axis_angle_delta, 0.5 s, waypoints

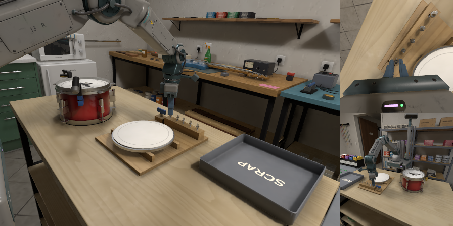R 714 106 72, 1 -1 -100, -70 -71 0, 13. Base. Camera 198 -491 381, 60 70 -37, 77 -63 6

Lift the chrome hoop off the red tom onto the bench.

position: 0.0 0.0 1.5; gripper: 3.4
base: 0.0 0.0 0.0
